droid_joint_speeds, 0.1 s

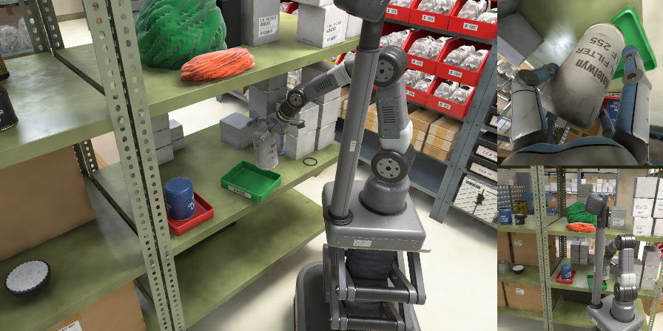R joints -62 9 119 0 20 -91, 220 384 184, 25 48 -84, -89 46 0, 73, tips 0 -47 124, 77 0 121, 0 39 123, -75 0 122. Torso joints 51. Camera -916 351 861, 82 6 -57, 8 -100 0

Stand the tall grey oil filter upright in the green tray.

[-0.28, 0.28, -0.37, -0.09, 0.29, 0.25, 0.54, 0.000, 0.000, 0.000, 0.000, 0.000, 0.000, 0.000, 0.000, 0.000, 0.000, 0.000, 0.000, 0.000]
